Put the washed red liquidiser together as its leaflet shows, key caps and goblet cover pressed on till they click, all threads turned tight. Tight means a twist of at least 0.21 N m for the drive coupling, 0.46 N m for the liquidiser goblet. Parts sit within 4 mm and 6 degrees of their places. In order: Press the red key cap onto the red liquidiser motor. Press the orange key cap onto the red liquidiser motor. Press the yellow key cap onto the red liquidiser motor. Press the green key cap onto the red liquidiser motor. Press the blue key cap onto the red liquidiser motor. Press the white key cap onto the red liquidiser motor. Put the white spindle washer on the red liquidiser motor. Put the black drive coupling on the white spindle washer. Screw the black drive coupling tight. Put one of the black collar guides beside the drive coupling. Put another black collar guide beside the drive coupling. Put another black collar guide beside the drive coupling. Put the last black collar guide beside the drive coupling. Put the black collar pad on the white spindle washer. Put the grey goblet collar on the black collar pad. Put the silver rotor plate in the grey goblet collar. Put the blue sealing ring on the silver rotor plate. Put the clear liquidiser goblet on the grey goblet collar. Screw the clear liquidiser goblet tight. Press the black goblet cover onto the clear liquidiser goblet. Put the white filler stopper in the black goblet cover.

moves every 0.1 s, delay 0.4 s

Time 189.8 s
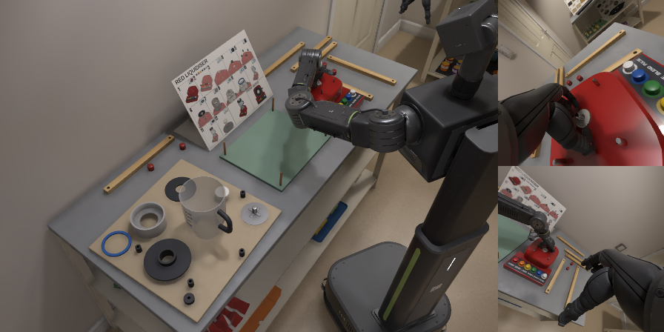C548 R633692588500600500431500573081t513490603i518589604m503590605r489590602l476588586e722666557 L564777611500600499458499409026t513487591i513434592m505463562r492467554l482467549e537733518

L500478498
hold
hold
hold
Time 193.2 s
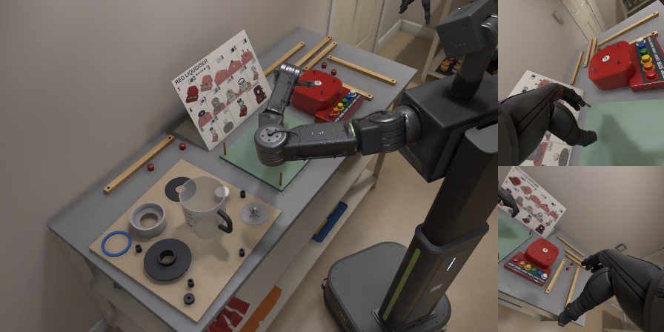C548 R633692588500600500431500573081t513490603i518589604m503590605r489590602l476588586e722666557 L526755558500600501504501400047t513490605i520431605m505431605r492466556l482467550e510717461

L463487434499481500500e530468442
L464487433500481500500e534471447
L465488433500481500500
L466489432500481500500
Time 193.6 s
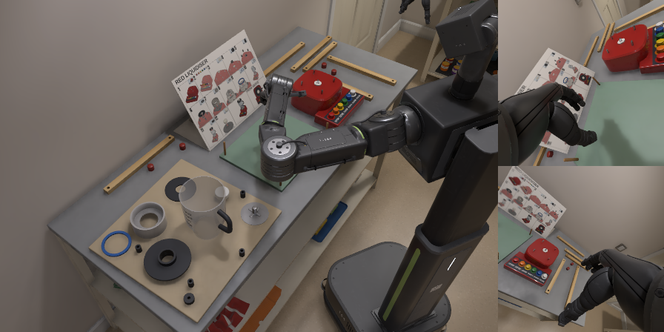C548 R633692588500600500431500573081t513490603i518589604m503590605r489590602l476588586e722666557 L512751535500600500525500403047t513490605i520431605m505431605r492466556l482467550e516704434

L466489432499481500500
L466490432499480500500
L467490432499480500500
L468491432499480500500e534491474
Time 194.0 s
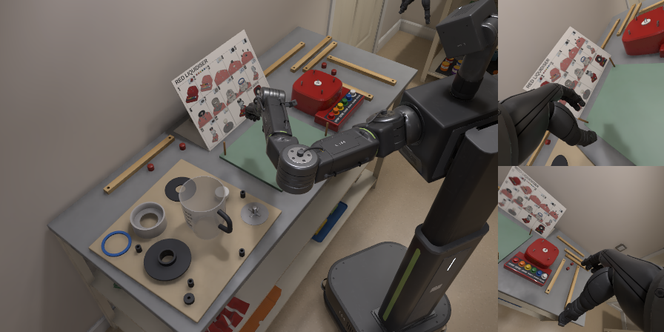C548 R633692588500600500431500573081t513490603i518589604m503590605r489590602l476588586e722666557 L500747513500600500545500411047t513490605i520431605m505431605r492466556l482467550e527694417

L469492431499480500500
L469493431500480500500
L470494430500479500500
L471497430500479501500
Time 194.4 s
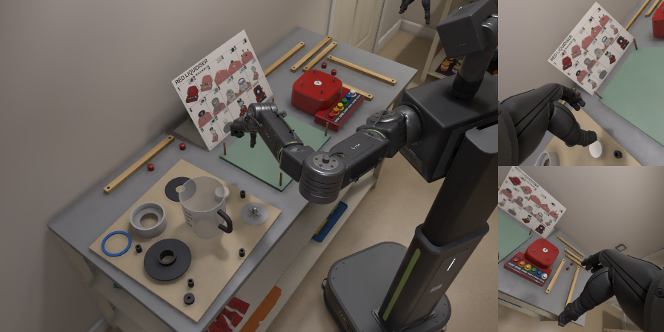C548 R633692588500600500431500573081t513490603i518589604m503590605r489590602l476588586e722666557 L490744495500600500561500421047t513490605i520431605m505431605r492466556l482467550e536690409

L471499429499479501500
L472502429499479501500
L473504429499479500500
L474507429499479500500
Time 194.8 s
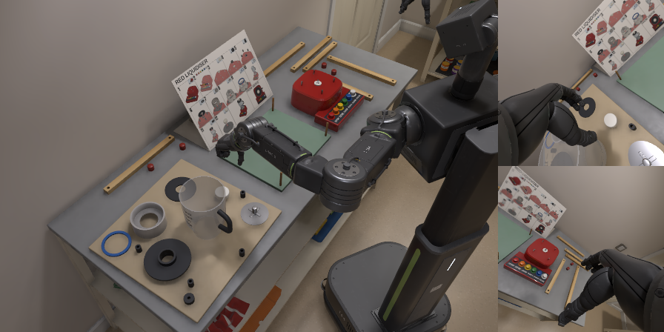C548 R633692588500600500431500573081t513490603i518589604m503590605r489590602l476588586e722666557 L479742473500600500577500436047t513490605i520431605m505431605r492466556l482467550e546688402

L475510429499479500500
L476513429499478501500
L476515429499478501500
L477517430499478501500
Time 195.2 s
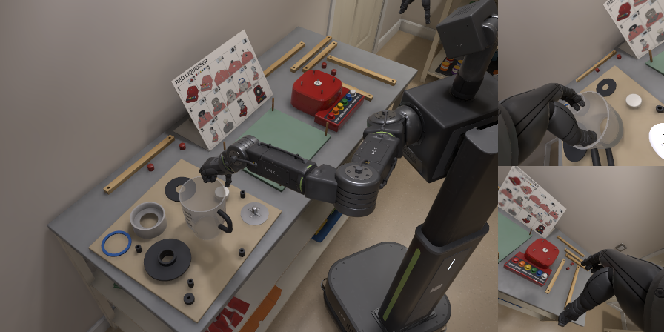C548 R633692587500600500431500573081t513490603i518589604m503590605r489590602l476588586e722666557 L469743448500600500591500459047t513490605i520431605m505431605r492466556l482467550e553688398

L478520431499479500500
L479525432499479500500
L480530435499480501500
L481537441499481501500
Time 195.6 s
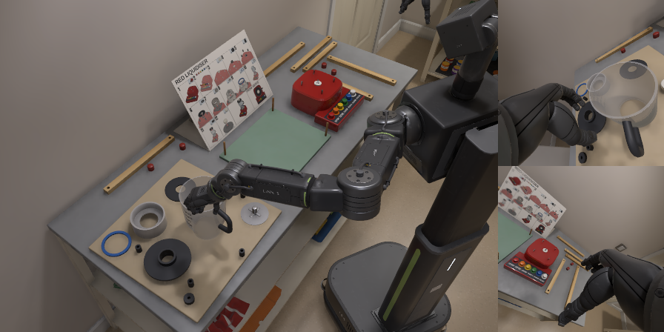C548 R633692587500600500431500573081t513490603i518589604m503590605r489590602l476588586e722666557 L461746428500600500598500478047t513490605i520431605m505431605r492466555l482467550e553689398

L484544449499484501500
L488550463499488501500
L492555476
L496560488498496500500
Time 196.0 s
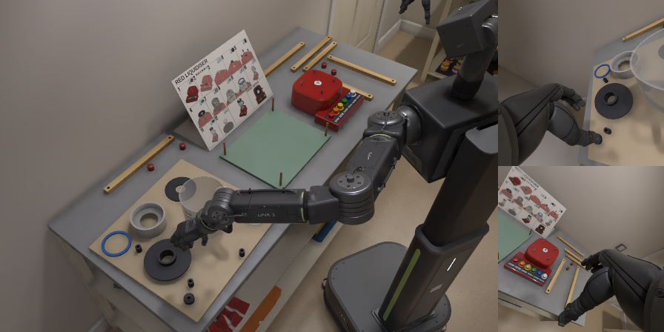C548 R633692587500600500431500573081t513490603i518589604m503590605r489590602l476588586e722666557 L454754406501600501600499502046t513490605i520431605m505431605r492466555l482467550e550694398

L498561496
L499553500
L499540502499500501500
L500523501
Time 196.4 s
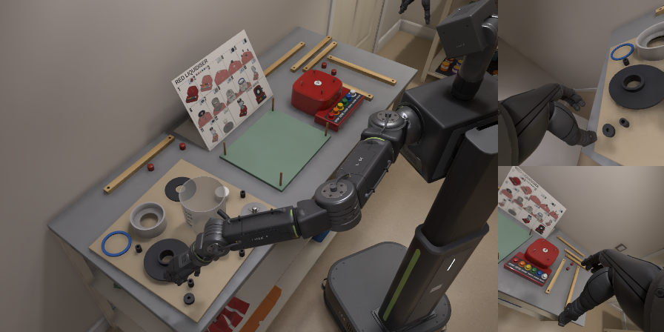C548 R633692587500600500431500573081t513490603i518589604m503590605r489590602l476588586e722666557 L449772391500600501599500517046t513490605i520431605m505431605r492466555l482467550e543707401

hold
hold
hold
hold
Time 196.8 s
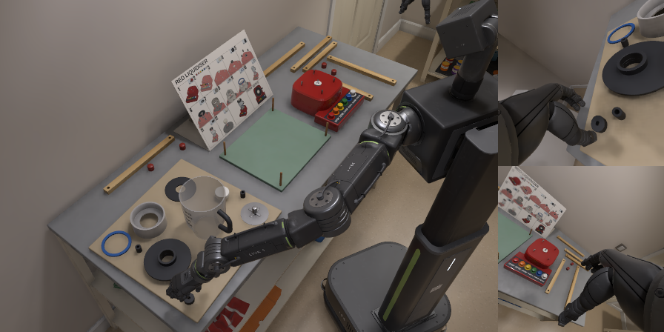C548 R633692587500600500431500573081t513490603i518589604m503590605r489590602l476588586e722666557 L449787390500600500598500518046t513490605i520431605m505431605r492466555l482467550e540715404

hold
hold
L502499501
hold
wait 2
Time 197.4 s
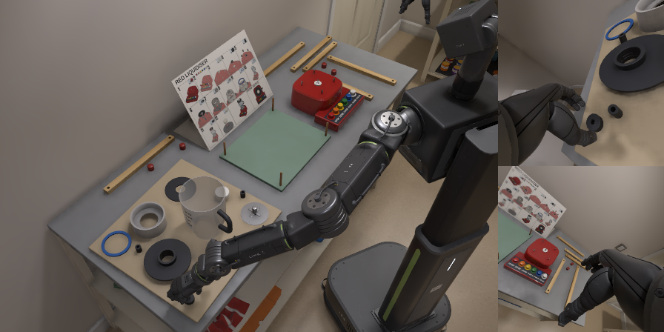C548 R633692587500600500431500573081t513490603i518589604m503590605r489590602l476588586e722666557 L449790390500600500598500518046t513490605i520431605m505431605r492466555l482467550e539716405

hold
L502506501
L502513501
L502519501
L501519501
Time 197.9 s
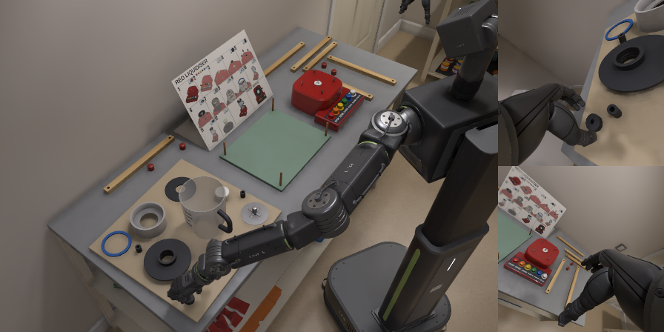C548 R633692587500600500431500573081t513490603i518589604m503590605r489590602l476588586e722666557 L449790391500600500598500518046t513490605i520431605m505431605r492466555l482467550e539716404

L501513500
hold
hold
hold
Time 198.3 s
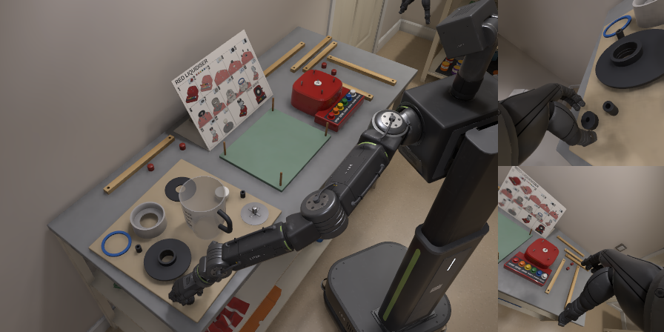C548 R633692587500600500431500573081t513490603i518589604m503590605r489590602l476588586e722666557 L449794391500600500598500518046t513490605i520431605m505431605r492466555l482467550e539718405

hold
Lt500494500i500506500m500506500
Lt500489500i500511500m500511500
Lt500498500i500501500m500501500
Lt500493499i500503499m500503499r500500499l500500499
Lt500497500i500505500m500504500r499500500
